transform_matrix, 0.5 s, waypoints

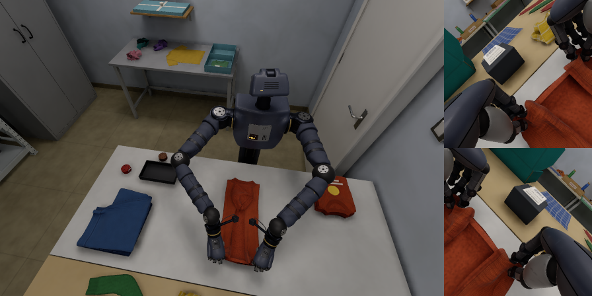R 712 -154 861, 9 7 -99, 96 24 11, 0, tips 16 39 125, 24 52 126, 7 51 127, -12 47 122, -27 49 109. L 723 3 861, 8 -9 -99, -92 37 -11, 0, tips 15 -38 124, 23 -51 126, 4 -51 125, -12 -47 122, -28 -49 109. Base. Camera 917 -148 1908, -63 -4 -78, -9 100 2
right matrix: -0.248 0.965 0.090 0.712 0.968 0.241 0.073 -0.154 0.049 0.105 -0.993 0.861; gripper: 0.000; thumb: 0.016 0.039 0.125; index: 0.024 0.052 0.126; middle: 0.007 0.051 0.127; ring: -0.012 0.047 0.122; little: -0.027 0.049 0.109
left matrix: -0.375 -0.924 0.079 0.723 -0.925 0.368 -0.088 0.003 0.052 -0.106 -0.993 0.861; gripper: 0.000; thumb: 0.015 -0.038 0.124; index: 0.023 -0.051 0.126; middle: 0.004 -0.051 0.125; ring: -0.012 -0.047 0.122; little: -0.028 -0.049 0.109
base: 0.000 0.000 0.000

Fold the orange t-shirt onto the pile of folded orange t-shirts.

right matrix: -0.249 0.958 0.139 0.702 0.967 0.239 0.085 -0.154 0.048 0.156 -0.987 0.879; thumb: 0.019 0.076 0.106; index: 0.019 0.032 0.117; middle: 0.005 0.038 0.119; little: -0.028 0.049 0.109
left matrix: -0.377 -0.918 0.122 0.714 -0.925 0.366 -0.108 0.002 0.054 -0.153 -0.987 0.879; thumb: 0.020 -0.073 0.106; index: 0.018 -0.030 0.116; middle: 0.005 -0.042 0.120
base: 0.000 0.000 0.001
